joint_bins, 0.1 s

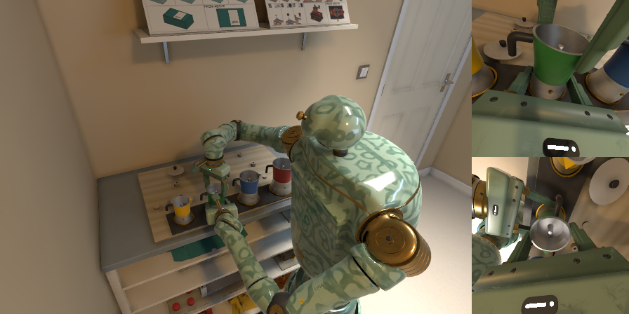R joints 74 62 -54 130 -143 138 154, 386 -272 983, 0 0 -100, 61 -79 0, 74. L joints 56 -1 -75 89 -124 36 -31, 385 -265 916, 0 -95 -31, -100 0 1, 68. Torso joints 282. Base. Camera 524 524 1637, -22 -82 -53, -96 26 0

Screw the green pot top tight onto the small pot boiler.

128 128 128 128 128 128 128 203 128 128 128 129 128 128 128 202 128 128 128 128
